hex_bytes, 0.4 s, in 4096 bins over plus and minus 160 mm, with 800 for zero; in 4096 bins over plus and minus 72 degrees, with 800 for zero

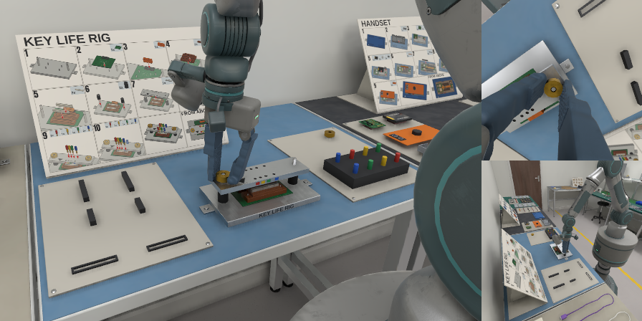R -35 332 600, -8 100 3, -93 -9 37, 25. Base. Camera 396, 1 45 89, 100 -2 0

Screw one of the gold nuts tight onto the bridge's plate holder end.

7867CC7FD7F8785D72D27800800800
